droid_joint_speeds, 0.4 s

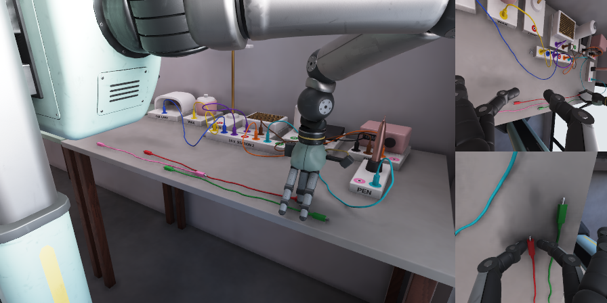R joints 103 71 -126 126 -68 -9 -43, 364 -351 798, -2 0 -100, -100 -8 2, 15, tips 0 -16 144, 23 102 129, 0 17 147, -23 103 129. L joints 120 82 -107 125 -63 16 -125, 482 277 1022, 31 -46 -83, 0 -87 49, 40, tips 0 30 145, 23 -103 129, 0 -27 146, -23 -101 131. Torso joints 690. Base. Camera -255 -529 1180, 77 50 -39, 54 -84 -1

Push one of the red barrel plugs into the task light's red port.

[0.00, 0.00, 0.00, 0.00, 0.00, 0.00, 0.00, 1.00, 0.000, 0.011, -0.001, 0.000, 0.000, 0.000, 0.000, -0.012, -0.001, 0.000, 0.000, 0.000, 0.00, 0.00, 0.00, 0.00, 0.00, 0.00, 0.00, 0.68, 0.000, 0.000, 0.000, 0.000, 0.000, 0.000, 0.000, 0.000, 0.000, 0.000, 0.000, 0.000, 0.000, 0.000, 0.000, 0.000]
